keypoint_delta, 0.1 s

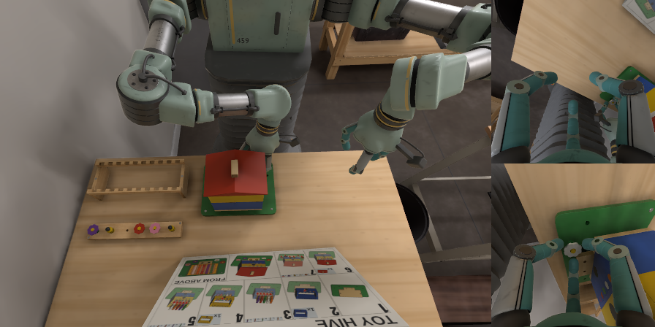R 14 665 345, -16 97 -17, -54 -24 -81, 34, tips 0 -26 147, 22 12 147, -21 13 146. L 259 516 281, 1 100 0, -46 0 -89, 57, tips 0 37 147, 31 -18 146, -32 -18 147. Base. Camera 705, -3 89 46, 100 3 0

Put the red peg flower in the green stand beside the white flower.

R501493501502502504498499497t500501499i500500499m500500500 L500500500502500504498500496t500500500i501500500m500500500 B500500500
